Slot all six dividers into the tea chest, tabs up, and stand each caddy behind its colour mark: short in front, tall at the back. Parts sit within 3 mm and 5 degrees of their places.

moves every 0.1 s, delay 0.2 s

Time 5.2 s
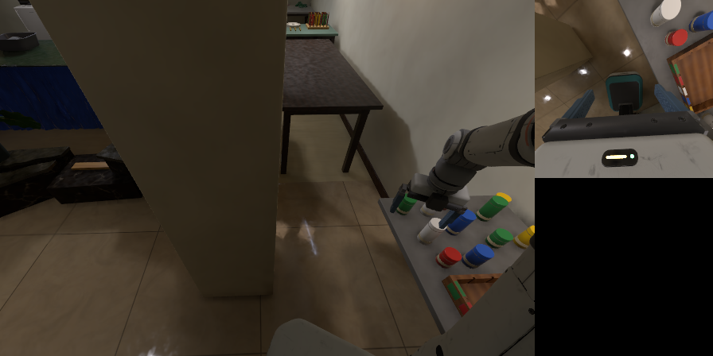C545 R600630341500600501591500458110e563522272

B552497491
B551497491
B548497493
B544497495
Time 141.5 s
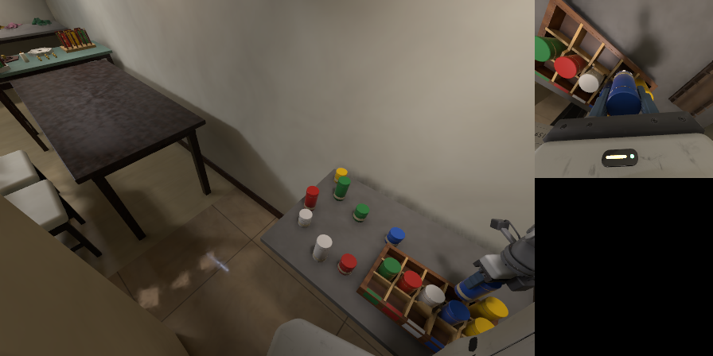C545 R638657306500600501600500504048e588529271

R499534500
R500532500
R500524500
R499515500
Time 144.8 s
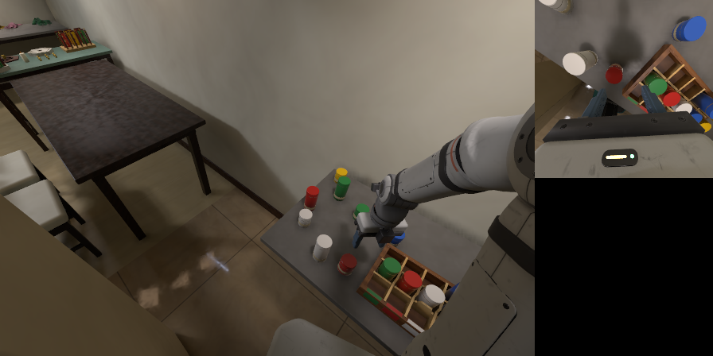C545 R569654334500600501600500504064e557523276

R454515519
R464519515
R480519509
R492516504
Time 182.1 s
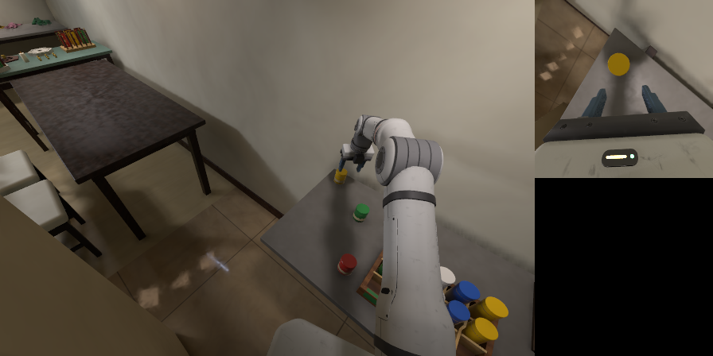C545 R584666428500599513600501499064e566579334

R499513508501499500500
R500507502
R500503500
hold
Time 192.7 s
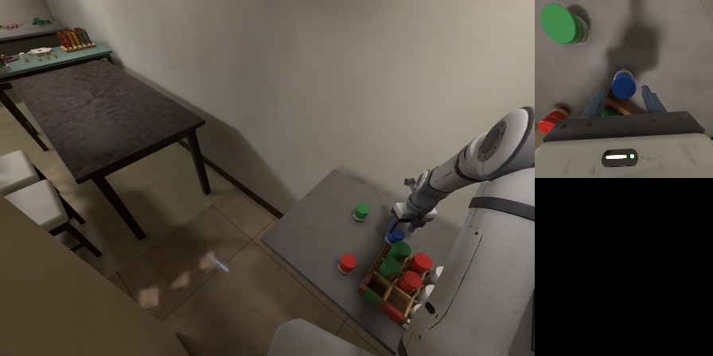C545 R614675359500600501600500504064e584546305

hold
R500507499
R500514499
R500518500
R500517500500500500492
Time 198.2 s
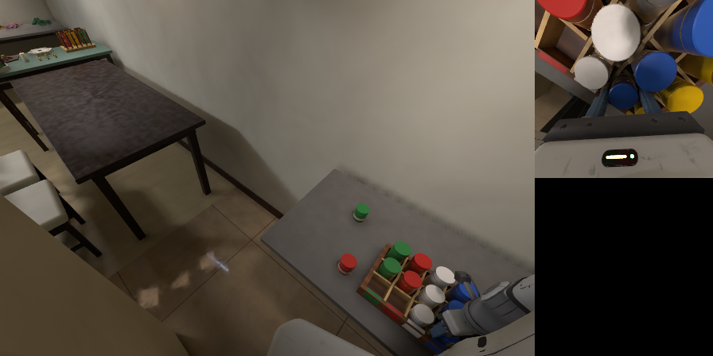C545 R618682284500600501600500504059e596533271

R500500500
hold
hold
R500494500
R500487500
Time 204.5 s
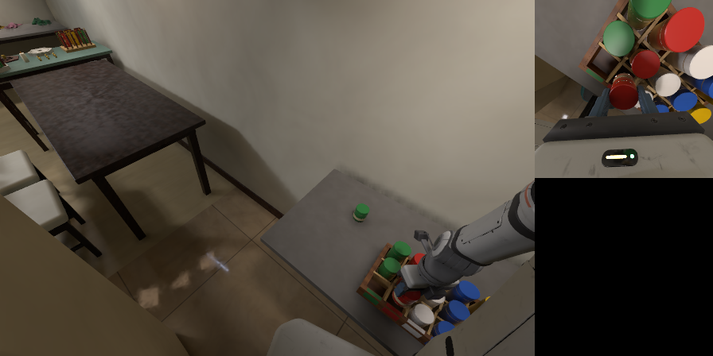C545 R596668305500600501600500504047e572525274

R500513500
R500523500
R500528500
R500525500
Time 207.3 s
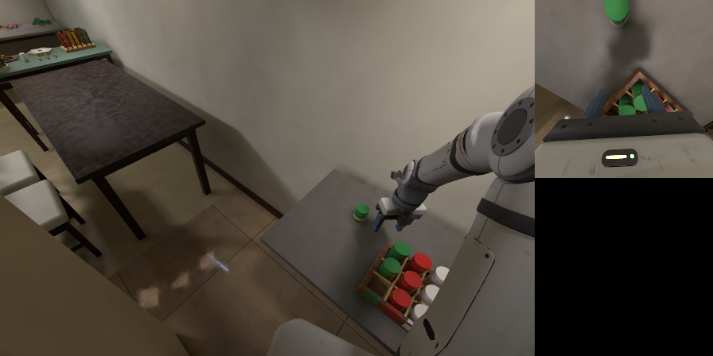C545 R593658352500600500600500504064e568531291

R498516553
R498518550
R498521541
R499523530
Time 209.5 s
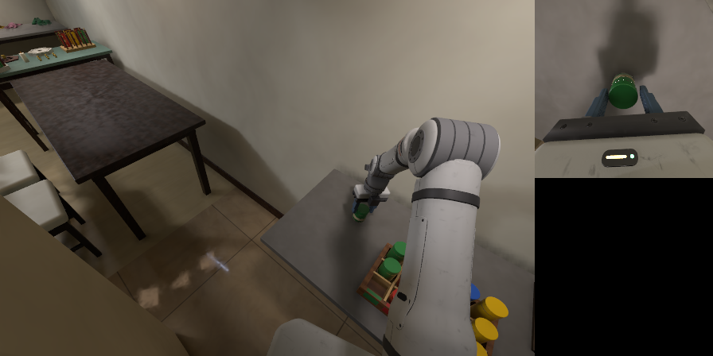C545 R592683385500600501600500504056e572559321

hold
hold
hold
R500499499500500500492
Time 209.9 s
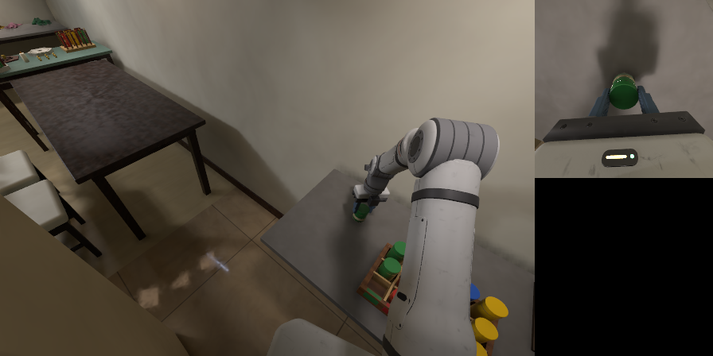C545 R592683386500600501600500504048e572559322

R500494499
R500487498
R499476489
R498468478
R496464465
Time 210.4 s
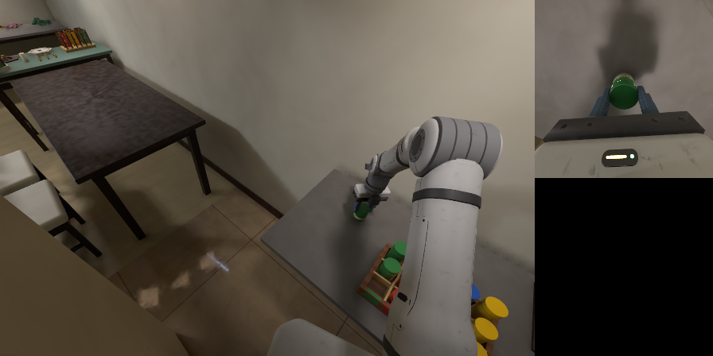C545 R591681385500600501600500504047e572558320

R495465456
R494467451
R494469450
R495471449
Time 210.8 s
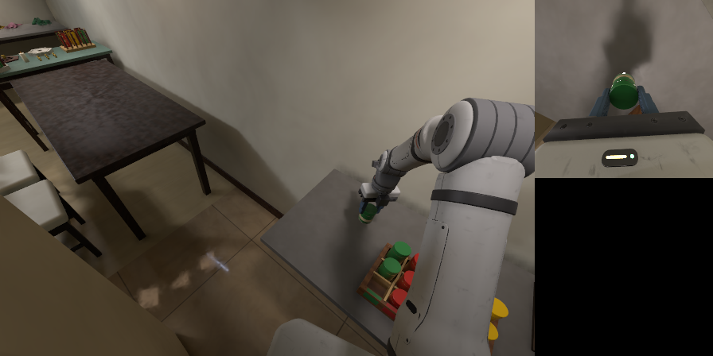C545 R590667372500600501600500504047e569544308

R495472448
R494474446
R494478445
R494485444
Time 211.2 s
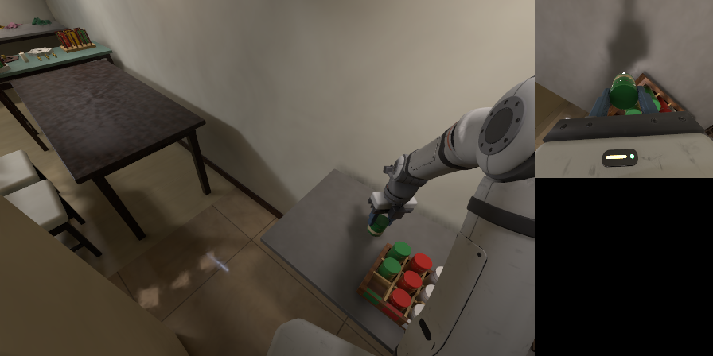C545 R588655351500600501600500504047e565530289

R494494444
R495510450
R496525459
R497536474
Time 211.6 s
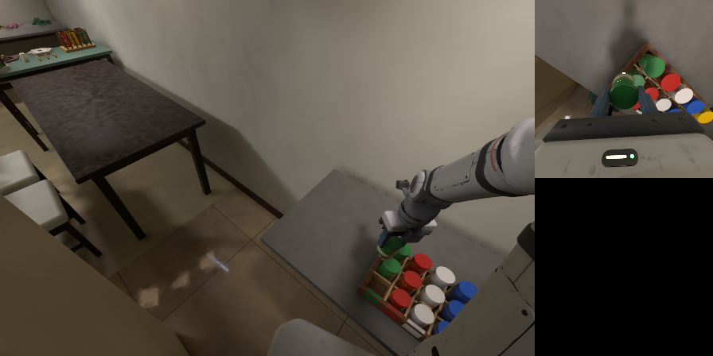C545 R586648328500600501600500504047e560521270

R499538486
R499531494
R500520498
R500510499
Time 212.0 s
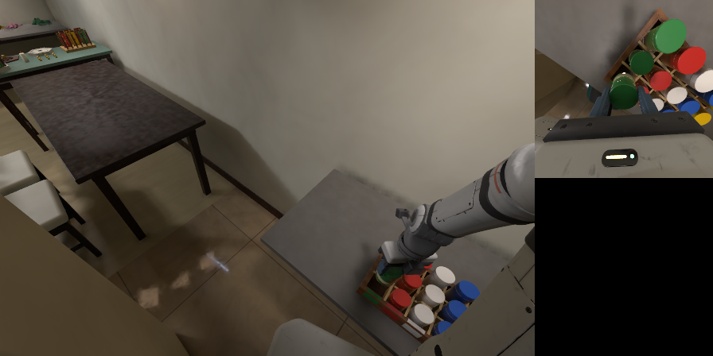C545 R585662316500600501600500504047e563523273

R500505500
hold
hold
hold
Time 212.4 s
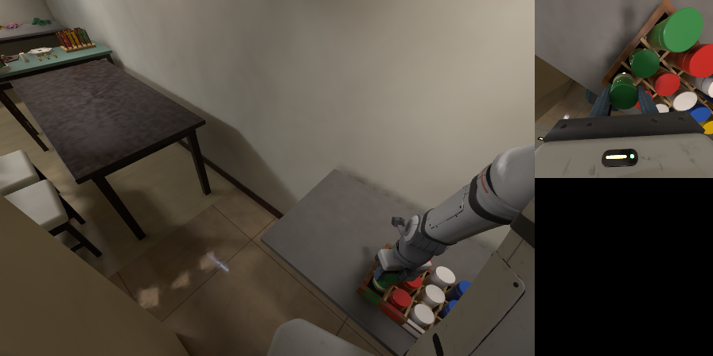C545 R585668315500600501600500504047e566525279

R500505500
R499512500
R499522500
R500528500
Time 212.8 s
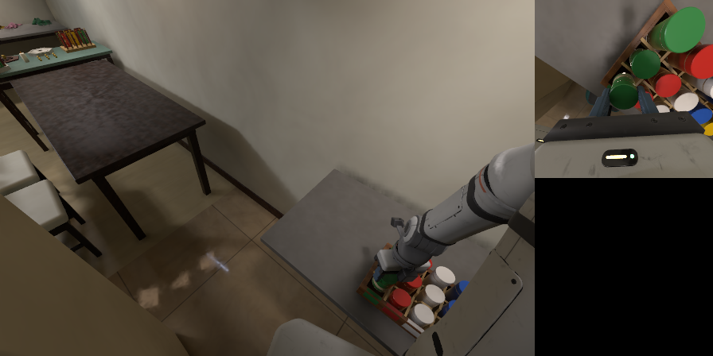C545 R585669315500600501600500504047e567526280

R500525500
R500517500
R500509500
R500505500500500500517
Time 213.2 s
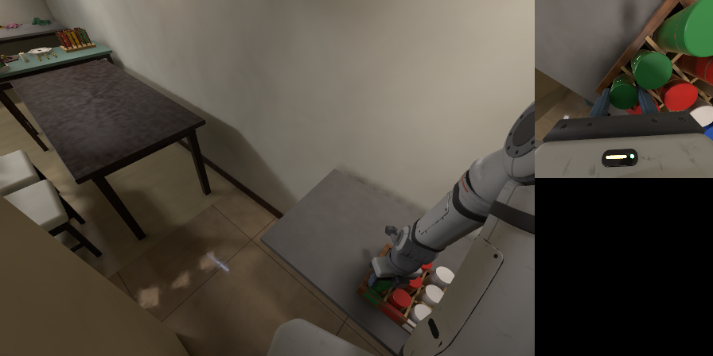C545 R584680315500600500600500504047e572531290

hold
hold
hold
hold
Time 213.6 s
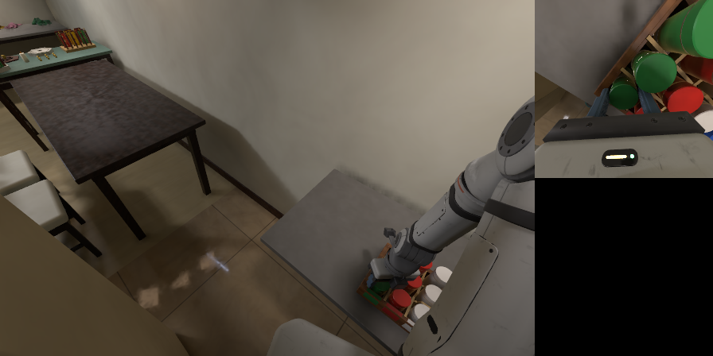C545 R585682315500600501600500504056e573533292

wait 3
R500495500
R500489500
R499478500
R497469502
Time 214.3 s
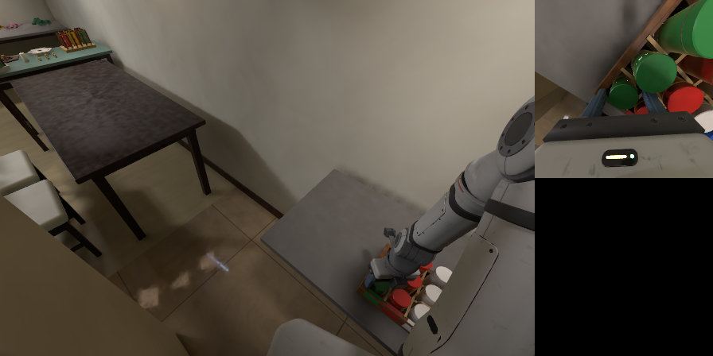C545 R585681315500600501600500504064e573533292

R492462507
R485460514
R477466522
R472475527
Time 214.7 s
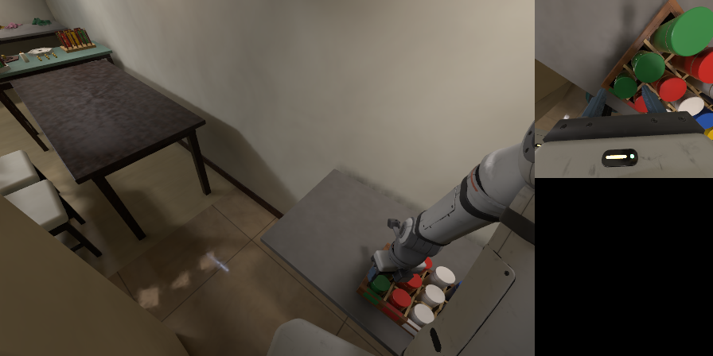C545 R583669317500600501600500504064e566526281

R472485527
R476490523
R484494515
R490497509
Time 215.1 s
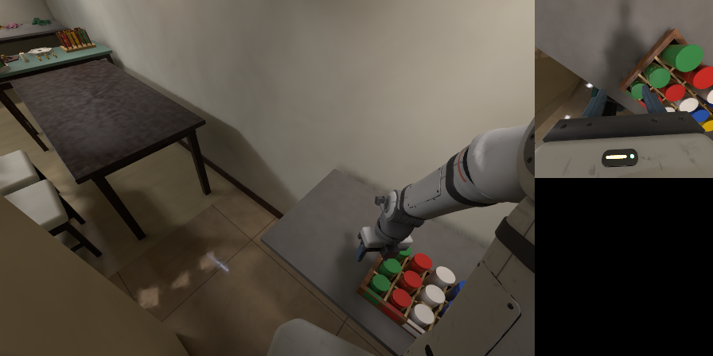C545 R572658326500600500600500504064e557522275

R495498505
R497499503
R499499501501500500500
R500500500
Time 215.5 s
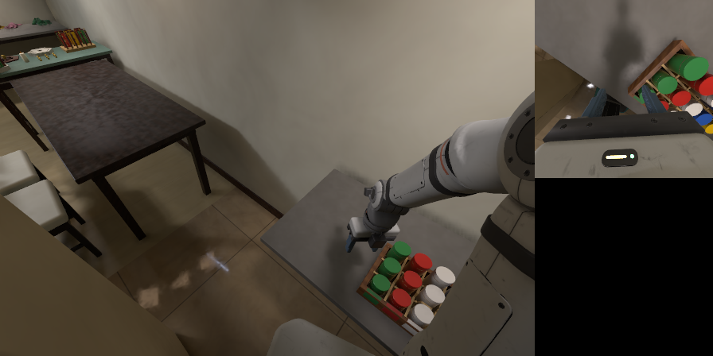C545 R567656331500600500600500504064e555523276

hold
hold
hold
hold
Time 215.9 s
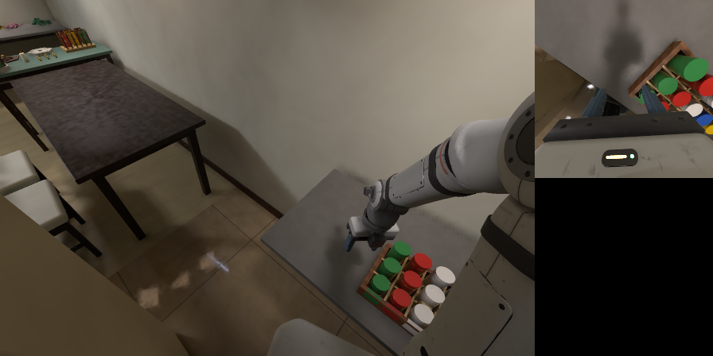C545 R567656332500600501600500504064e555523276

hold
hold
hold
hold
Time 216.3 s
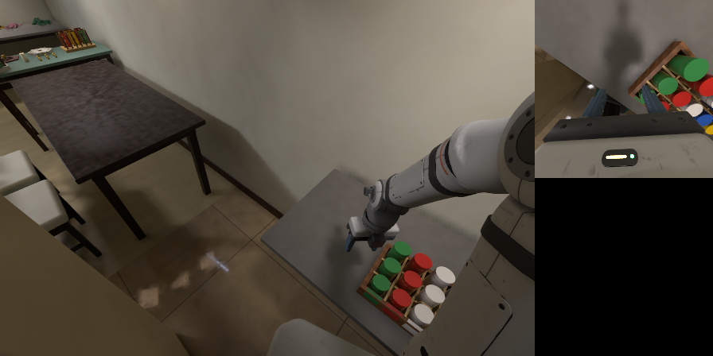C545 R567656332500600501600500504064e555523276

hold
hold
hold
hold
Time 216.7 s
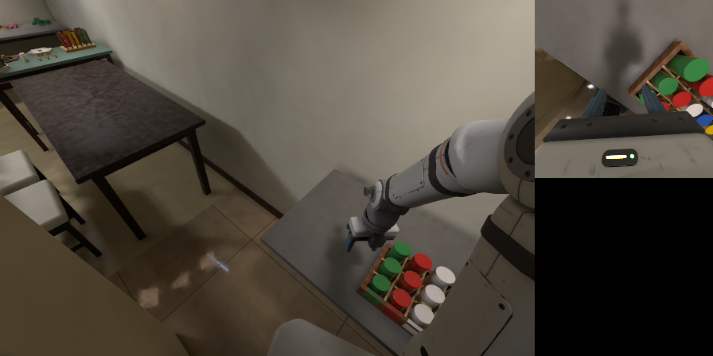C545 R567656332500600501600500504064e555523276

done
